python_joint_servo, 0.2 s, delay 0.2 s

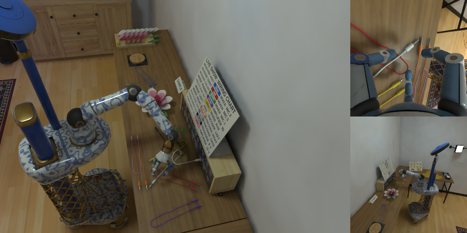R joints 3 72 -58 85 27 60 158, 353 -384 59, -51 -23 -83, -74 62 28, 60, tips 0 -38 140, 33 19 140, -33 19 140. Torso joints 582. Base. Camera -31 -1082 1430, 38 56 -74, 86 -52 5
arm.servo_j([0.056, 1.250, -1.009, 1.492, 0.472, 1.048, 2.758])
arm.gripper.move(0.060)
arm.move_thumb(0.000, -0.038, 0.140)
arm.move_index(0.033, 0.019, 0.140)
arm.move_middle(-0.033, 0.019, 0.140)
torso.move(0.582)
base.move(0.000, 0.000, 0.000)

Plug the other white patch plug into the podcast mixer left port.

arm.servo_j([0.078, 1.262, -0.995, 1.524, 0.480, 0.998, 2.729])
arm.gripper.move(0.032)
arm.move_thumb(0.000, -0.028, 0.133)
arm.move_index(0.020, 0.012, 0.133)
arm.move_middle(-0.020, 0.012, 0.133)
